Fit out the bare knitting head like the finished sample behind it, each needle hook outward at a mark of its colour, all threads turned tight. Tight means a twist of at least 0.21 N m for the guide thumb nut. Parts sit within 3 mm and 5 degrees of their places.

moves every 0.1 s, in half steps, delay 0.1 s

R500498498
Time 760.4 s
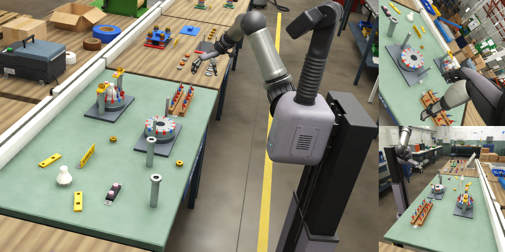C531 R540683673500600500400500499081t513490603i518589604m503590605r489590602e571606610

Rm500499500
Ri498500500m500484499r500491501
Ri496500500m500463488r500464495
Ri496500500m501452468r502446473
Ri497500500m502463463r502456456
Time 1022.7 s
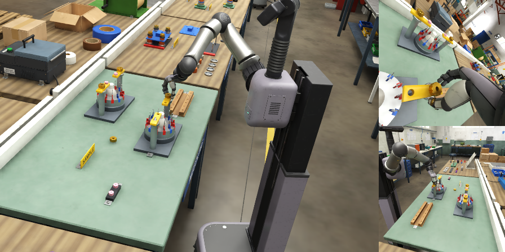C531 R503710666500600500444500583038t513514604i520564605m505565605r492533555e552635705

hold
R502494498
R502478498
R502460498
R500448498
R500448498
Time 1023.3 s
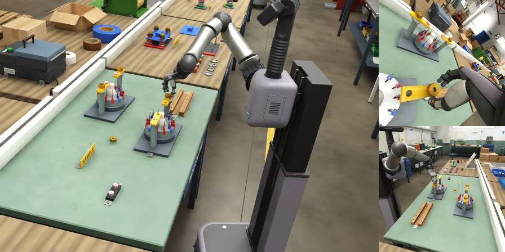C531 R503707666500600500444500583037t513514604i520564605m505564605r492534555e554634705

R502464496
hold
hold
hold
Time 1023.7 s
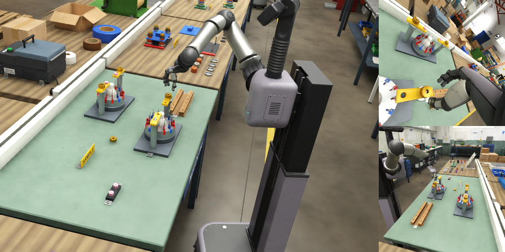C531 R503700666500600500444500583037t513514604i520564605m505564605r492534555e556632706

hold
hold
B501504500
B504513500
B508527499
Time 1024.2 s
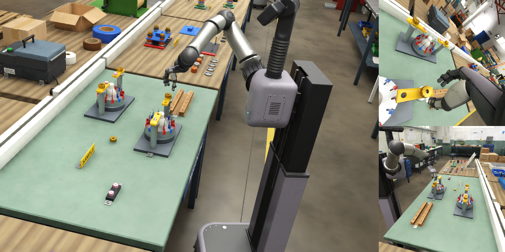C531 R503700665500600500444500583037t513514604i520564605m505564605r492534555e556632705

B511540499
B513550498
B515555498
B516556498
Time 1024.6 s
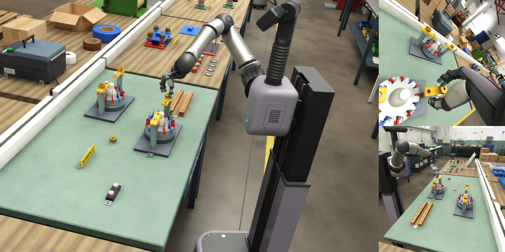C531 R500700646500600500445500583037t513514604i520564605m505564605r492534555e554632688

B515553499
B513547499
B510538499
B507526499
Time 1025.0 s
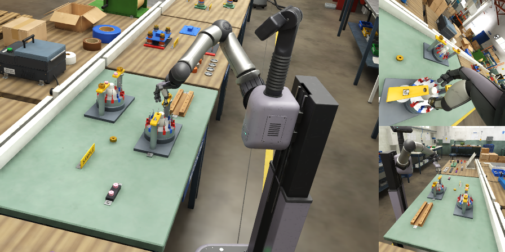C531 R496700623500600500445500584037t513514604i520564605m505564605r492534555e550632665

B503512499
hold
hold
hold
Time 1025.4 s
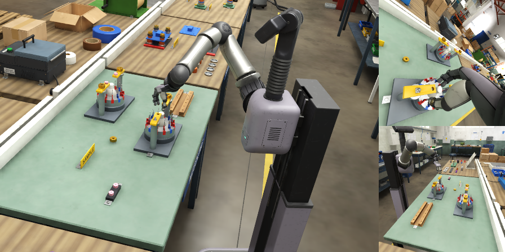C531 R495700618500600500445500584037t513514604i520564605m505564605r492534555e549632658

hold
hold
hold
hold
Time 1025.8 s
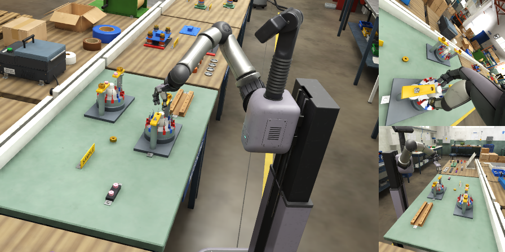C531 R495700619500600500445500584037t513514604i520564605m505564605r492534555e549632658

R502480498
R500460496
R500448496
R502452498
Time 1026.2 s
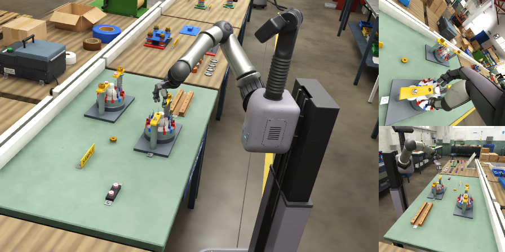C531 R495696619500600500445500584037t513514604i520564605m505564605r492534555e550631658

R502468498
hold
hold
R500498498
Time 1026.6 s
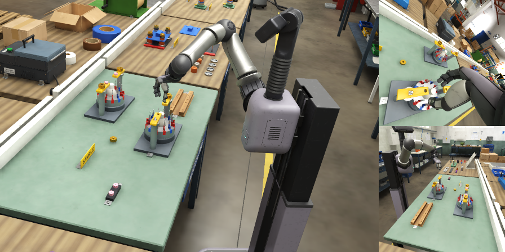C531 R495691619500600500445500584037t513514604i520564605m505564605r492534555e552629658

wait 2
R500500498500498498500
R500500496500496496500
R496502496499492490500
R495502493498488484500
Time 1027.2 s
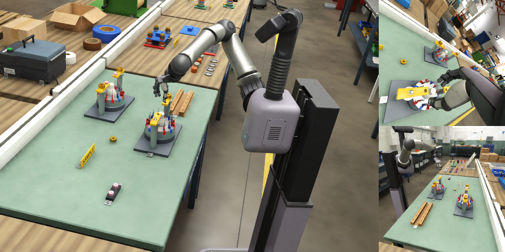C531 R495691619502600500444501583037t513514604i520564605m505564605r492534555e552629658

R493504493496484477500
R491504491495478473500
R487506489493472469500
R485504488492466467500
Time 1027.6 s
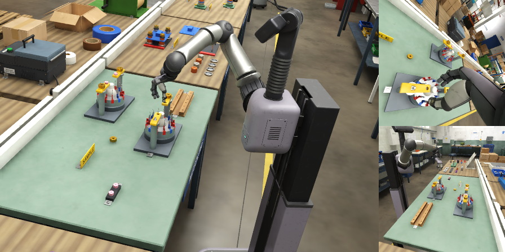C531 R494692618517599499436512576037t513514604i520564605m505564605r492534555e550631658

R481504488488460464500e481510492
R479502488484456464500e479510492
R477500487480450464500e477514491
R473500489478446465500e475518491
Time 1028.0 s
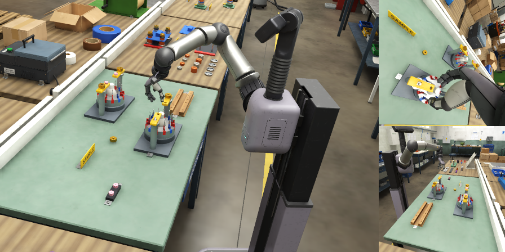C531 R491692616539592498424534556037t513514604i520564605m505564605r492534555e546633657

R469498490473440469500e475520491
R463496492470436477500e475520491
R460496494466434482500e475522493
R456494497465432488500e473524493
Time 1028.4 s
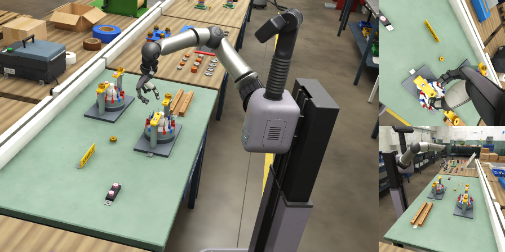C531 R486692615555584501419553523037t513514604i520564605m505564605r492534555e542636655

R454494501462432496500e473526493
R449496502464432502500e475526491
R447496506463434510500e475526491
R445496510464436518500e477526491
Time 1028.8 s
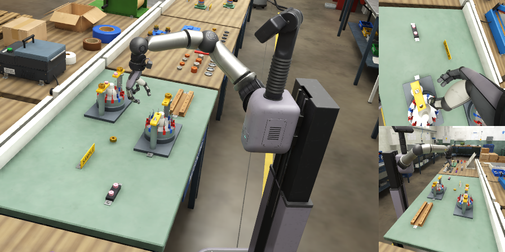C531 R476691615557582507423556469037t513514604i520564605m505564605r492534555e537641654

R444496514467440524500e479526494
R444498516471442529500e481526492
R446496518474446531500e481526492
R448498518478452534500e483524492
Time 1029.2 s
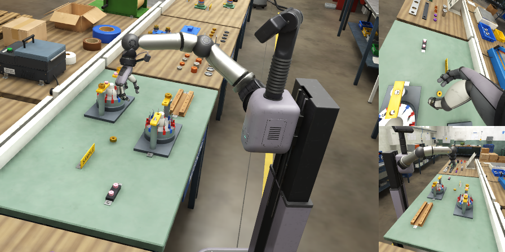C531 R465691618541591507435535432037t513514604i520564605m505564605r492534555e532646652

R452498519480458536500e486522496
R456498519484464536500e488520499
R462496520488468533500e490520497
R466496516491474529500e491518495
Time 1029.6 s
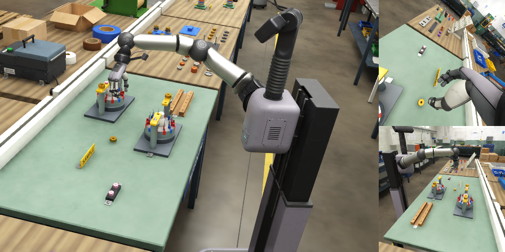C531 R455691622519598503450512414037t513514604i520564605m505564605r492534555e529650651

R472496513493478525500e492514495
R477496509496484522500
R485498508498488516500
R491498505499494510500
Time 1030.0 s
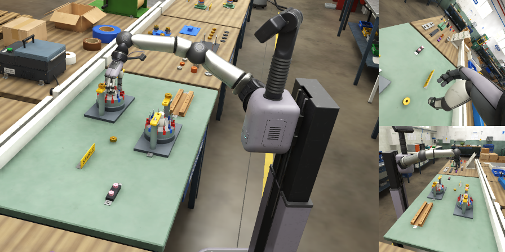C531 R449691624503600500461502408037t513514604i520564605m505564605r492534555e528653650

hold
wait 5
R504496498
hold
hold
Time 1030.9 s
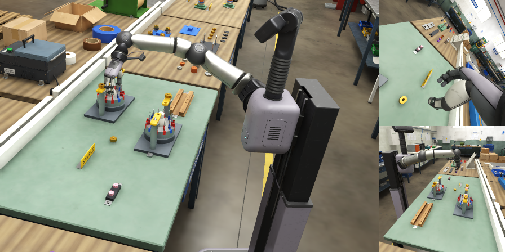C531 R448691625500600500463500407037t513514604i520564605m505564605r492534555e527653650

hold
R502516498t500497500i500504500m500504500
R502536498
R502568498i500503500
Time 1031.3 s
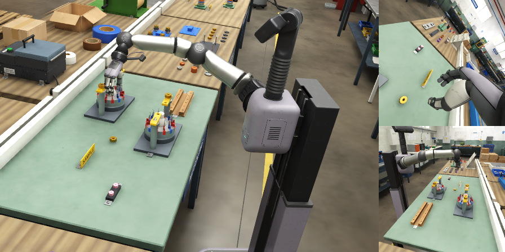C531 R448692625500600500463500407040t513513604i520566605m505566605r492534555e528653650

R502592498
R502610498
R502614498
R502616498
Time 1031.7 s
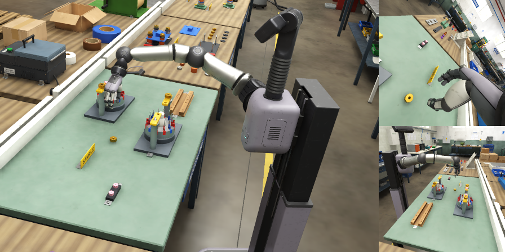C531 R448707625500600500463500407044t513511604i520567605m505568605r492534555e528658654

R502616498
R502614498
R502608498
R502586498
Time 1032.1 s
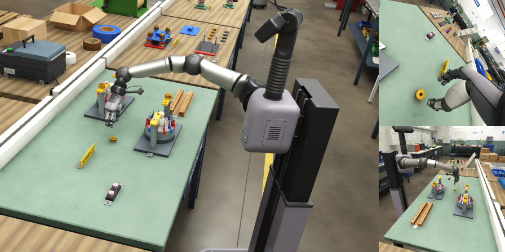C531 R448728625501600500463500407044t513511604i520567605m505568605r492534555e526667654

R502562498
R502532498
hold
hold
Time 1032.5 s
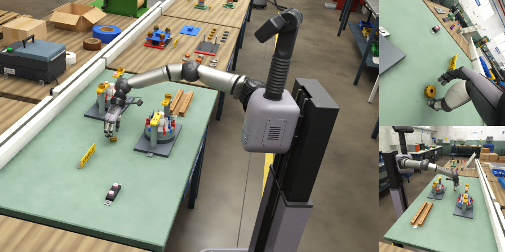C531 R448742625500600500463500407044t513511604i520567605m505568605r492534555e524674653

R502498498
hold
R502500498
R502510496
R503522494
R503528494
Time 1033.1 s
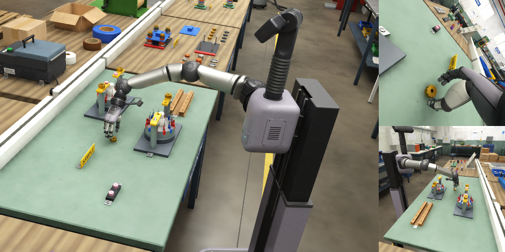C531 R448743625500600500463500407044t513511604i520567605m505568605r492534555e524675653

R502528496
R502518498
hold
hold
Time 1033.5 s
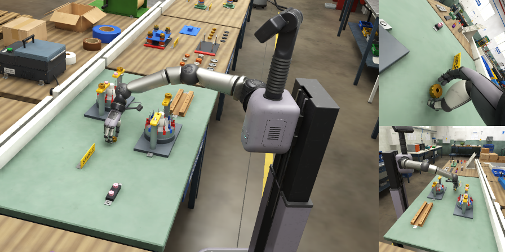C531 R448748624500600500463500407044t513511604i520567605m505568605r492534555e523678652

hold
Rt500506500i500495500m500495500
hold
Ri500495500m500495500
Rt500504500i500495500m500495500
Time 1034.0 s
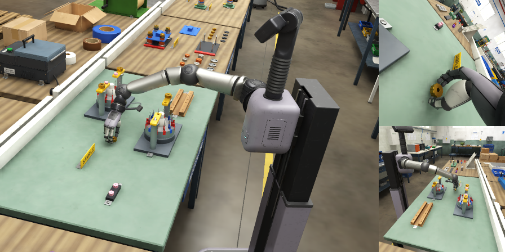C531 R448748624500600500463500407035t513516604i520563605m505564605r492534555e523678652

Rt500504500i500495500m500495500
Ri500494500m500495500
Rt500504500i500494500m500495500
Rt500501500i500494500m500495500
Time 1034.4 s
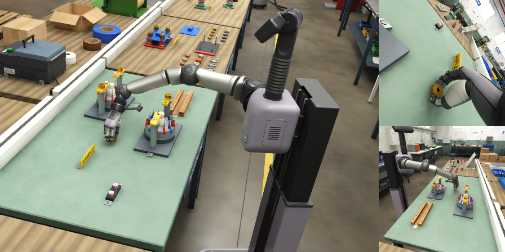C531 R448748624500600500463500407027t513519605i520558606m505558605r492534555e523678652

Ri500498500m500499500
Rt501507499i500498499m500499499r500500499
Rt501512497i499497498m500498498r500500498
Rt501513497i499495498m500496498
R502488498500496500500t501512497i499493498m500494498r500500497
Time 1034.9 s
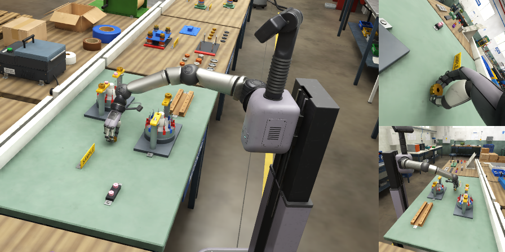C531 R448748624500600500463500407024t513520604i520557605m505557605r492534554e523678652

R502470498500492500500
R504444496500478502500r500500498
R513420495500460502500r500500498
R525402491500442500500
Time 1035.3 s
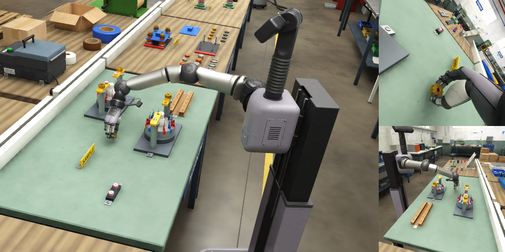C531 R449742624500600500471500404023t513521604i520556605m505557605r492534551e523677651

R540394488500432500500r500500498
R558398482500426500500
R575404480500426500500
R591414478500428498500m500495499r500501498
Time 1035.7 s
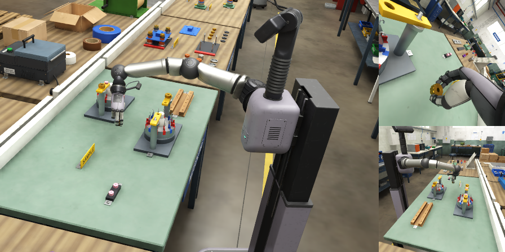C531 R455726623499600500507500400023t513520604i520556605m505557605r492534549e523670649

R601426475500430498500e532446538
R610434472500436498500e539452547
R612440470500442500500
R608446472500444500500r499501499
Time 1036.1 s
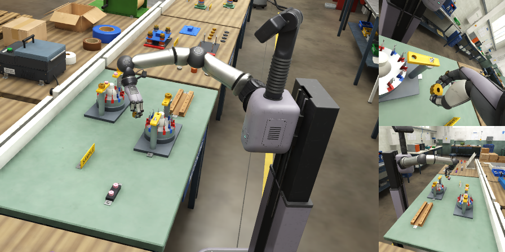C531 R474711618500600500553500415024t513520604i520556605m505557605r492535547e528659655

R599458475500438500500
R575478480500440498500
R544502487500454498500
R519514492500472498500
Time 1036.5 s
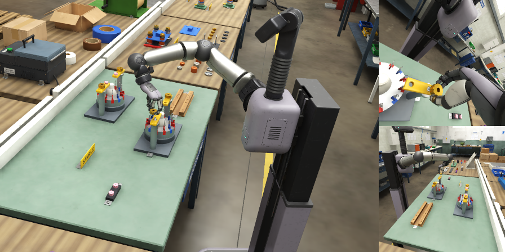C531 R490704614499600500580500440024t513520604i520556605m505557605r491535547e534653660

hold
hold
hold
hold
R502500496502500500500
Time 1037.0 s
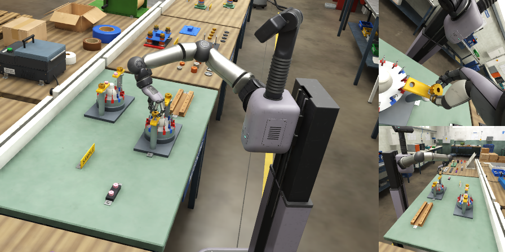C531 R491706614500600500585500447024t513520604i520556605m505557605r491536547e533654659

R505502494
R505506494502498502500
R502508496
R502510498
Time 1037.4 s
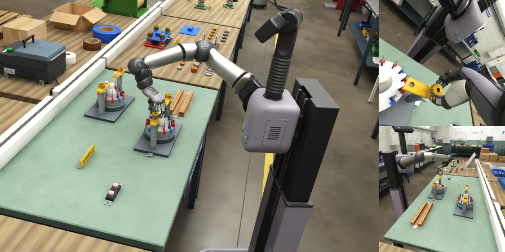C531 R492707613500600501585500447024t513520604i520556605m505557605r491536547e533654659

R502510498
R502506498
hold
hold
